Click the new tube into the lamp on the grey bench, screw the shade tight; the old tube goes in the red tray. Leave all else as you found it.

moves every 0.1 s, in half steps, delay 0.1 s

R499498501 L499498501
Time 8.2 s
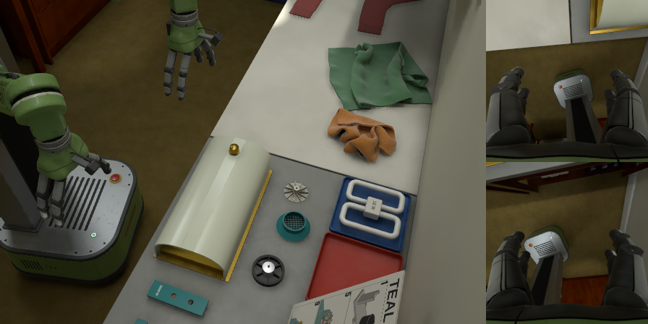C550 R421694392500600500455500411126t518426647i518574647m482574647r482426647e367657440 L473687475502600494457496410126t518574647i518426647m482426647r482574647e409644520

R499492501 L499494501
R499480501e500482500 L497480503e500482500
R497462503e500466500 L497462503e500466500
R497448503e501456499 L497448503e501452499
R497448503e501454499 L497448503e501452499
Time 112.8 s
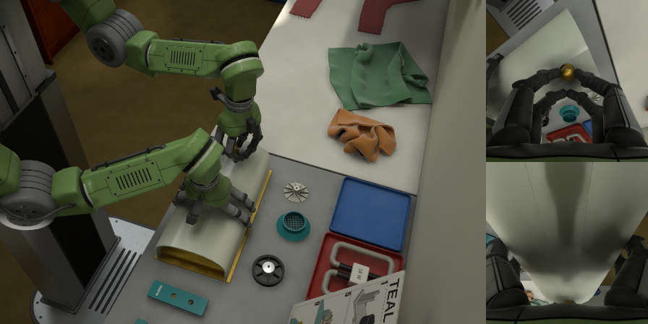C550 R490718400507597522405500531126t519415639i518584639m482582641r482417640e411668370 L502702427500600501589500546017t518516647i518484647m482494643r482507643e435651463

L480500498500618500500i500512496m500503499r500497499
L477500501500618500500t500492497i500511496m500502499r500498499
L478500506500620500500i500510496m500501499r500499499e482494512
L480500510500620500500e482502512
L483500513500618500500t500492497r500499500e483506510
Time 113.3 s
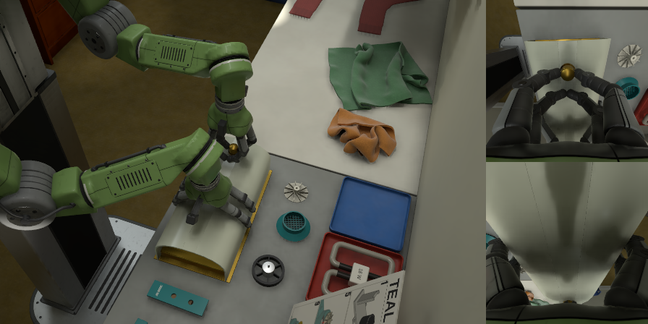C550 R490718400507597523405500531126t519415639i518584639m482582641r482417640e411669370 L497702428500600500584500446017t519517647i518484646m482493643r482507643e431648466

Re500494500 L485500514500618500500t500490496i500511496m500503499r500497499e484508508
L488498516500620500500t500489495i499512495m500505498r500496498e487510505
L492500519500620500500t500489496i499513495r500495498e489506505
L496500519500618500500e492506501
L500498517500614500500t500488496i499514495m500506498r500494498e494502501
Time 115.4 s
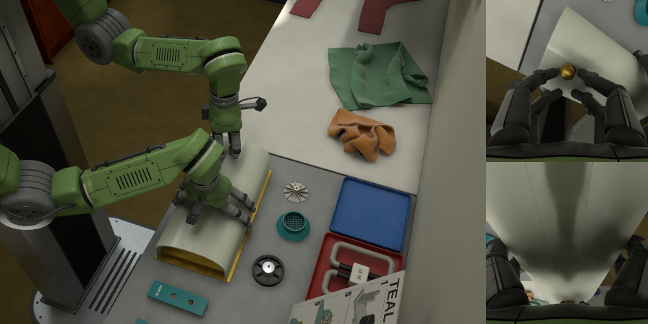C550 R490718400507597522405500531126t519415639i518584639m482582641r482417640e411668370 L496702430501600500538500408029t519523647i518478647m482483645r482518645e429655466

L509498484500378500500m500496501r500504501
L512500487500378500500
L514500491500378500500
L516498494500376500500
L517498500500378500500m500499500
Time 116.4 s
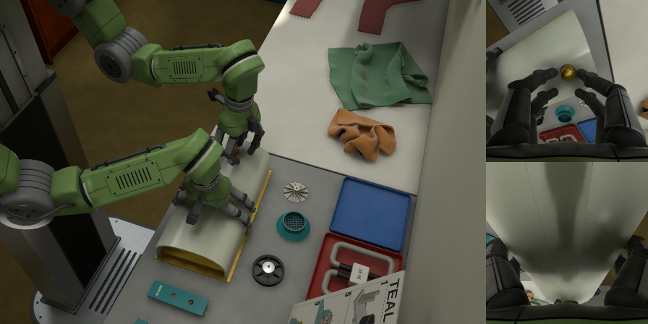C550 R490718400507597523405500531126t519415639i518584639m482582641r482417640e411668370 L503702429500600500555500584028t518522647i518478647m482478646r482522646e438662462

L504500518500378500500e496500502
L499498519500378500500e493502503
L497498518500378500500e491500506
L493500517500378500500e488500506
L488500516500378500500e485502507
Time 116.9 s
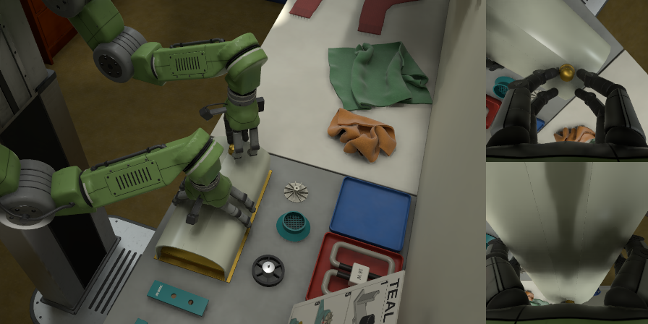C550 R490718400507597523405500531126t519415639i518584639m482582641r482417640e411668370 L504702434499600500452500588028t518522647i518478647m482478646r482522646e436662463

L485500514500378500500e483502507
L483498510502376501500e483500507
L481498506502378501500e485502507
L480500503500382500500e485508507
Re500504500 L484500501500408500500e489512505
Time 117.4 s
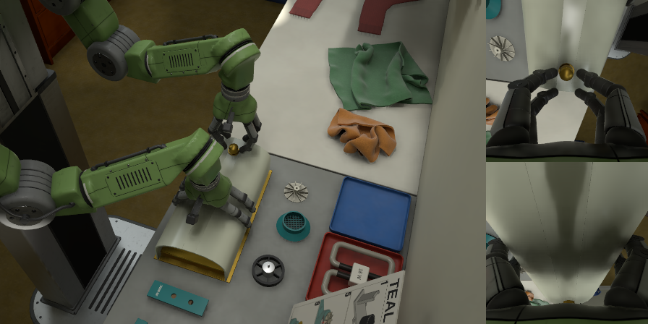C550 R490718400507597523405500531126t519415639i518584639m482582641r482417640e411668370 L500702436500600499400500500028t518522647i518478647m482478646r482522646e432663464

L488500499500438500500
L494498498500470500500
hold
Rt499526509i501455510m501431505 L500498500500498500500
hold
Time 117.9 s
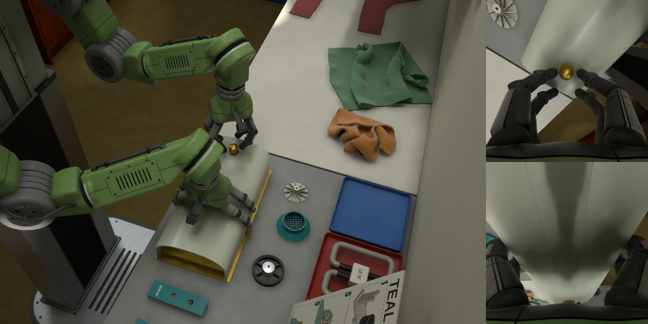C550 R490718400507597523405500531126t518415639i518584639m482582641r482417640e411668370 L498702436500600499404500471028t518522647i518478647m482478646r482522646e431664465

Lt500497500i500504500m500502500r500498500
L498500499500502500500t500495500i500506500m500504500r500496500
L498500499500504500500t500495500m500504500r500496500
L500500500500504500500t500496500i500505500m500504500r500496500
L500498500500506500500i500501499m500504500r500496500
L500498500500510500500t500490496i500516494m500513496r500488496
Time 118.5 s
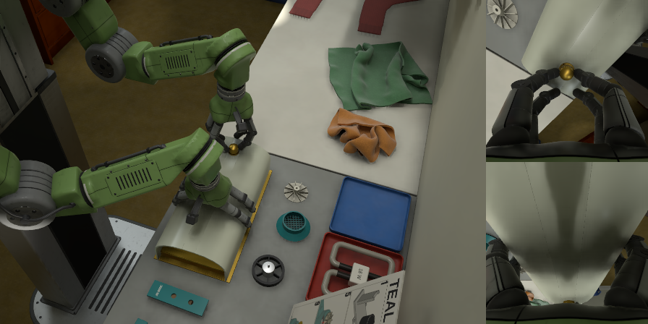C550 R490718400507597522405500531126t518415639i518584639m482582641r482417640e411668370 L499702436500600499404499473019t518517647i518482647m482483646r482517646e432664464

L500500500500516500500t500481491i500528486m500524488r500476488
L504500501500536500500t500479490i500531484m500524487r500476487
L507500500500560500500t500483492i500526488m500511494r500488494
L511498498500586500500t500486493i500523490m500508496r500492496
L513498495500606500500t500487494i500521491m500506497r500494497
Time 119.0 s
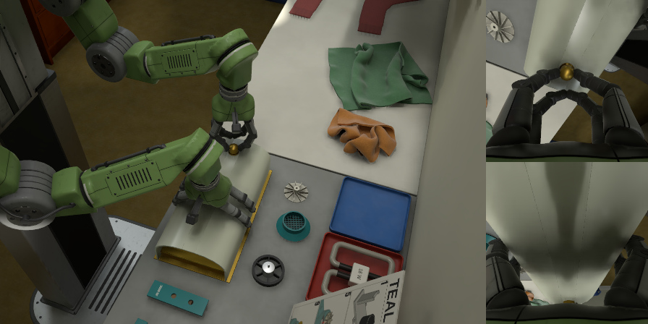C550 R490718400507597522405500531126t518415639i518584639m482582641r482417640e411668370 L500702436499600500400499506016t518515646i518483646m482494642r482505642e433662464

L513498492498618499500t500488495i500520492m500505498r500495498
L511498488498620499500r500494498
L509498484498620499500m500506497r500494497
L506498482500620500500
L503498482500620500500
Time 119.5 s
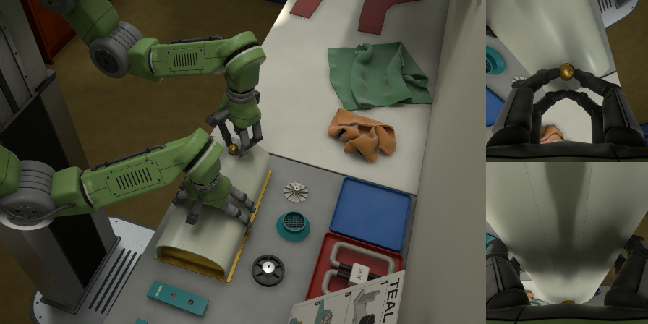C550 R490718400507597522405500531126t518415639i518584639m482582641r482417640e411668370 L504702434499600500453500588016t518515646i518483647m482494642r482506642e436658463

L498498482500620500500e501476498
Re498494499 L494498481500620500500i500519492m500505498r500495498e497474500
L490498483498620499500
L486500485498620499500
L483500486500618500500
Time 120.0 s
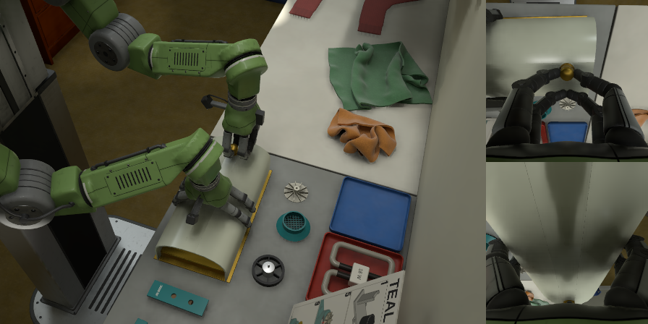C550 R490718400507597522405500531126t518415639i518584639m482582641r482417640e411668370 L504702429500600500554500584016t518515646i518483646m482494642r482506642e436653463

L481498489500618500500
L477498494500620500500
L477498498500620500500
L479500502500618500500i500517493
L479500505500618500500e483494510
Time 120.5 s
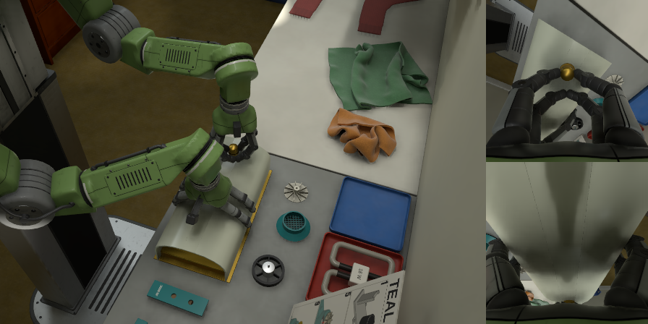C550 R490718400507597522405500531126t518415639i518584639m482582641r482417640e411668370 L500702427500600500600500495016t518516646i518484646m482494642r482506642e432648465

L480498510500620500500e483502510
L483498513500618500500e483506510
L487500515500618500500e484506508
L490500517500620500500e485506507
Re500502500 L492498519500620500500e489508505
